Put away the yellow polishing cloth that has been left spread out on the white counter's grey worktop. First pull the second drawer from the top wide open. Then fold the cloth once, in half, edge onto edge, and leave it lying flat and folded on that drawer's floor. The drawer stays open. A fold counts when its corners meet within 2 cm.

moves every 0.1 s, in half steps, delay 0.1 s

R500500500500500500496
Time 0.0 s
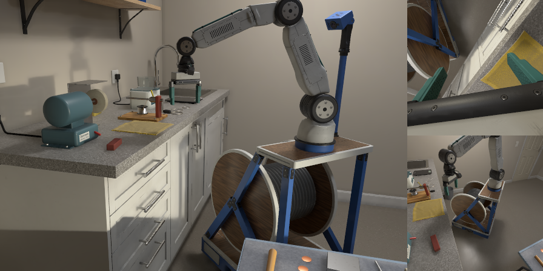C516 R481566606500600500414500448110

R500512494501502504500
R501528486504506510489
R501550475508510517500
R500572465512512525493
R500582459513514529500
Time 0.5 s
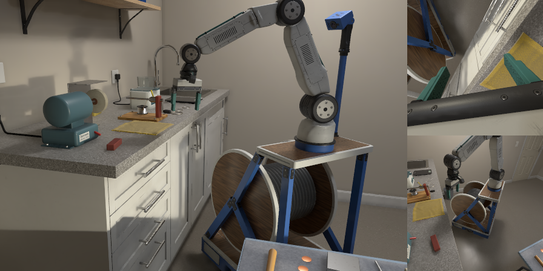C516 R481577601487599507411492454092

R500582459513516529492
R502580460513516529500
R499582460513516529493
R499582460513516529500
R497580459513516529494
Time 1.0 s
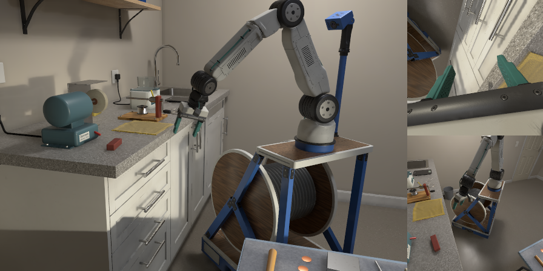C516 R481602588461589524411470467071

R494574462506514530500
R493566466493514531495
R494560467485514531500
R493560466483512529494
R491562467485512531500
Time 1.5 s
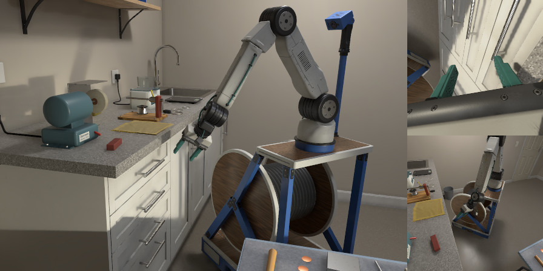C516 R480619579443578524418447480060

R489560467485512531494
R490560466482512530500
R490560466482512530495
R489556467483512529500
R487554471483512529495
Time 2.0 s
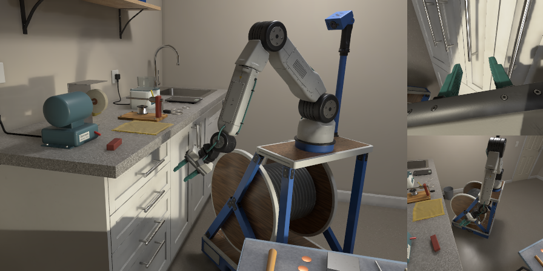C516 R477638569424561521437422501044

R484552477483512529500
R482550481486510526500
R471548489491506519500
R455548498
R454540507
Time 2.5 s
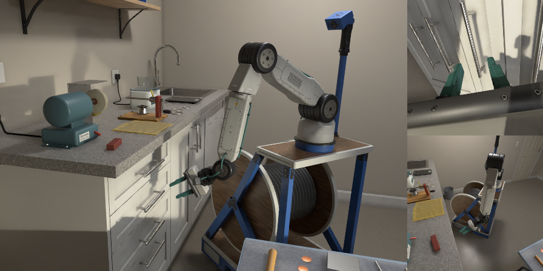C516 R468652566416550521452413512044

R463526507
R477514505
hold
hold
R499500501
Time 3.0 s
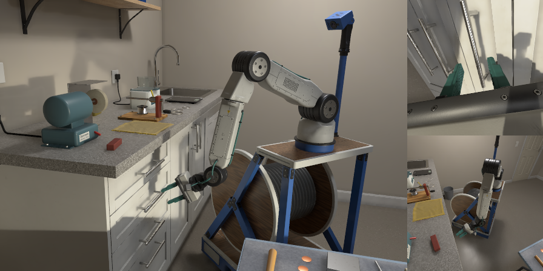C516 R464655567416550521452413512044

R486508505
R470516509
R454528512
R444534516499500499500
R453528514
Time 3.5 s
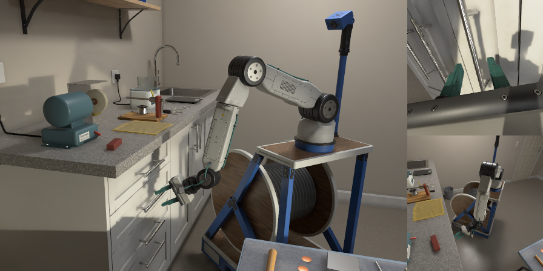C516 R453661570416550520451414512044

R471516507
R489506502
hold
R500500500
R500500500500500500460
R500500500500500500460
R500500500500500500460
hold
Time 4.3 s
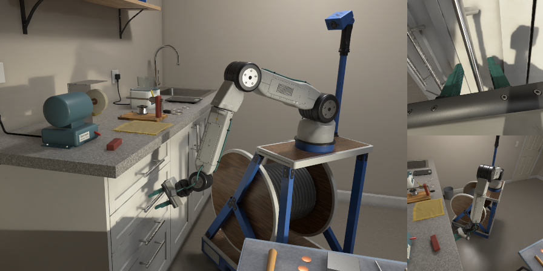C516 R450663570416550520451414512044

hold
R501500501500500500476
hold
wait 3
R513500496
R531500493
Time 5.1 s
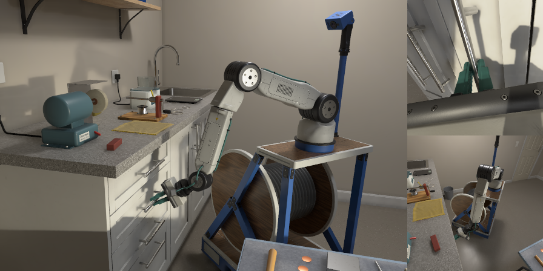C516 R450662570416550520451414512011

R560500485
R593502477
R604502474
R597502476
R594502475
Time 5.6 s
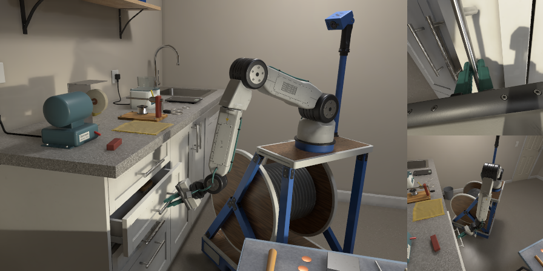C516 R470662565416550520451414512011

R596502474
R594502475
R594502475
R594502475
R596502474
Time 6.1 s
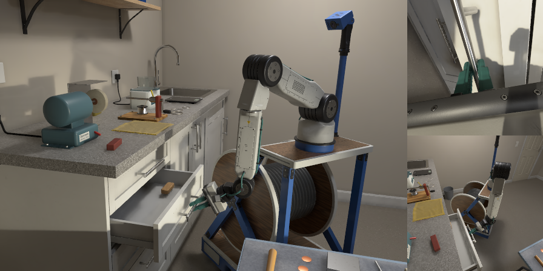C516 R496662559416550520451414513011

R596502474
R596502474
R594502475
R594502475
R594502475
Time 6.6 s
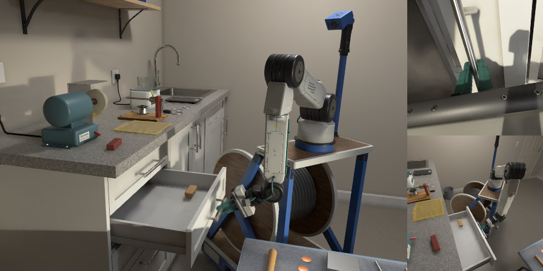C516 R522662552416550521451414513011

R596502474
R596502474
R593502474
R587502477
R579502479
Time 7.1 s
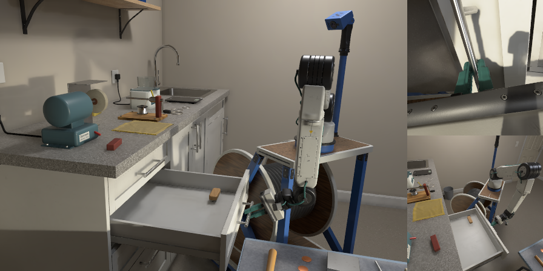C516 R549662546416550521451414513011

R564502481
R546502488
R527502491
hold
R503502497
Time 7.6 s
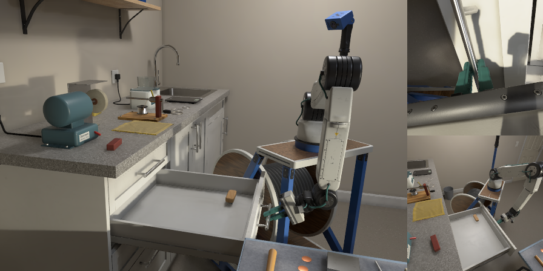C516 R562662542416550521451414512011

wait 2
R503502497
R509502498
R513502496
R513502496
R513502496
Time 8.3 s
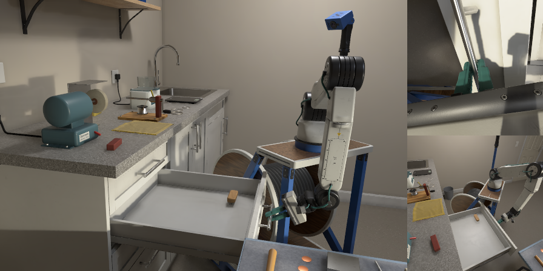C516 R564662542416550521451414512011

R513502496
R513502496
R510502496
R500500500500500500500
hold
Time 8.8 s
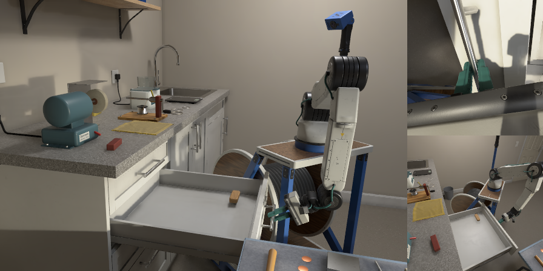C516 R565662541416550521451414512011

R500502500
hold
hold
hold
R500500500
hold
hold
hold
R500500500500500500528
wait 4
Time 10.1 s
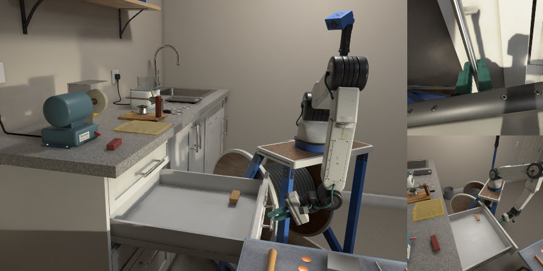C516 R565662541416550521451414512019

hold
hold
R516492496
R534480490
R543460488497504500500
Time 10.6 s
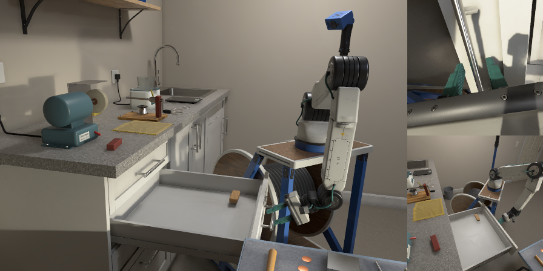C516 R569660540416550521451414512039

R543442490494508503503
R524432497490516504500
R500428503483526505500
R481426509480530505500
R474424513480528505500
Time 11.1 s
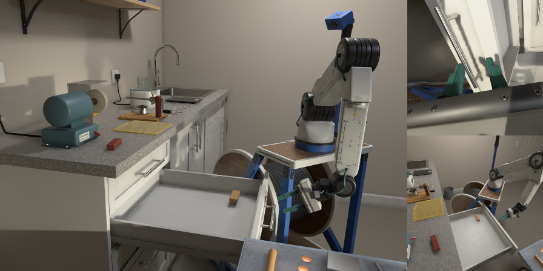C516 R574644540419551528457415529042

R465424516481528506500
R457426518481530506500
R448430521481530506500
R445438523480528508500
R441442525480528508500
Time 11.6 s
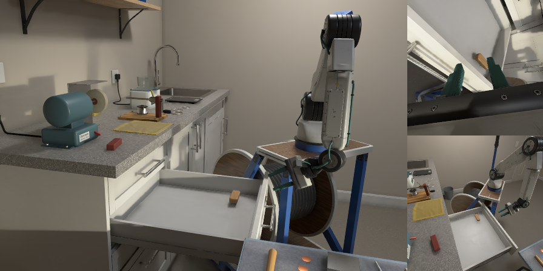C516 R560622545426554541475422557042

R434442526481530506500
R430442527481530506500
R427442530481528506500
R425442531481528506500
R424442530481528506500
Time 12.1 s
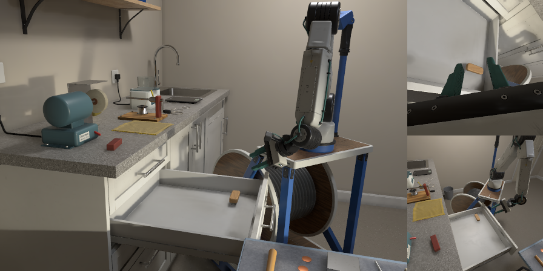C516 R543607552435558549495432574042

R425442528481528506500
R428444528481528506500
R427448527480528508500
R427452527479528506500
R431456526480528505500
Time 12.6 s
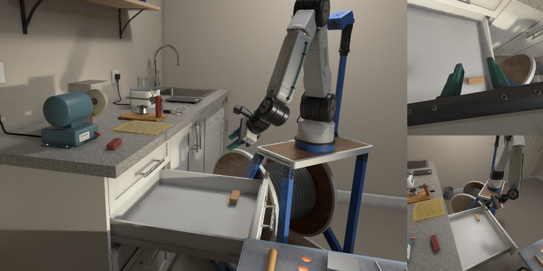C516 R522592560447565554521448583042

R434458526481528506500
R435464524481528506500
R434468523481528506500
R427470527481528506500
R418470529481526506500
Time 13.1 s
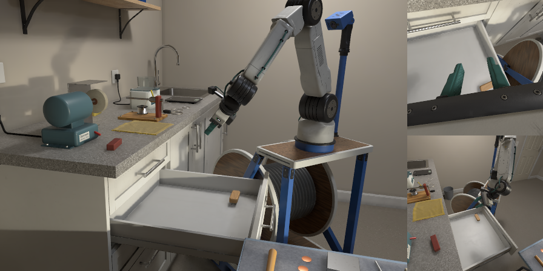C516 R502582567458573554546466582042

R414472531481526506500
R412480532483526505500
R412490532481526506500
R414498531481528506500
R415502529481530506500
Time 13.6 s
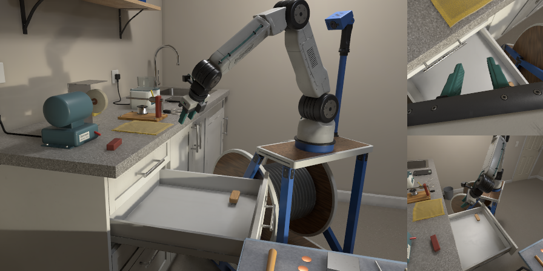C516 R476576576469582549570485570042

R417506528481528506500
R424506527481524506500
R434506523484522506500
R450502516488518505500
R464502511491512502500
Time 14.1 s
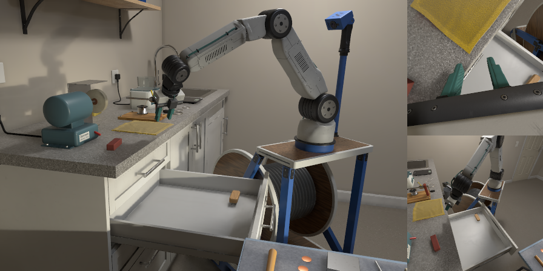C516 R457578582476587542584497554042

R480500508496506501500
R494502503499502501500
hold
hold
R494516511
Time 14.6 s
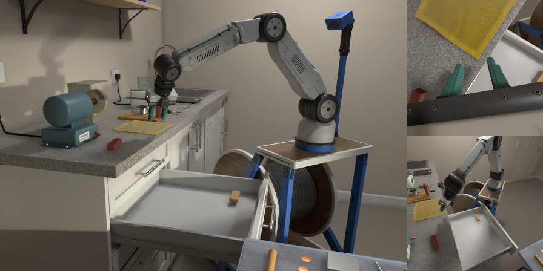C516 R454578583477588540587500550042

R488538522
R483556532500502500500
R482564536
R485550528
R494530514
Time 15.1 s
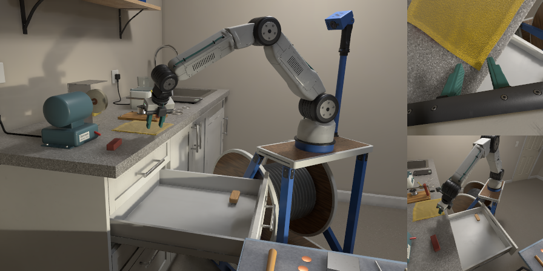C516 R449592591477588541587500549042

R498512507
R500504503
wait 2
R500500500
R499502501
R500502503503502500500
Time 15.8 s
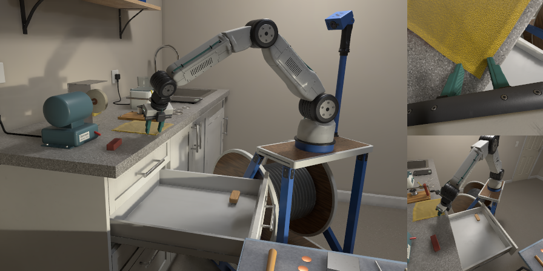C516 R449594592477588541587500549042

R501502501
R500502500500500500497
R499502501500500500509
R499502501500500500500
R501502501
